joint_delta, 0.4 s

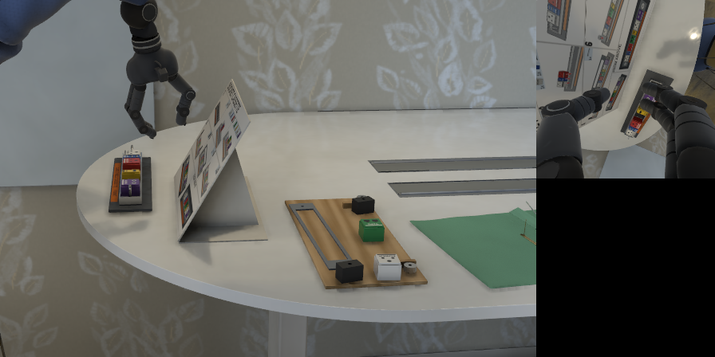R joints 132 26 -114 136 -57 7 22, 562 -20 1268, 23 13 -96, -97 7 -22, 51, tips 0 -37 176, 15 36 178, -15 36 178. Torso joints 853. Base. Camera 25 -1664 1728, 41 85 -32, 90 -43 2

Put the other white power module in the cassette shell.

R582587474478446544254501t500500500m500500500 B500500500
